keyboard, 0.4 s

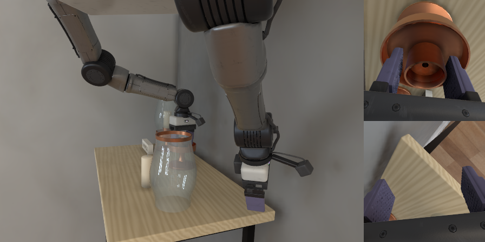R 189 259 585, 22 91 36, -32 42 -85, 94. L 7 250 1002, 0 100 0, -87 0 -50, 56. Base. Camera 351, 0 16 99, 100 -2 0

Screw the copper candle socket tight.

L> x40
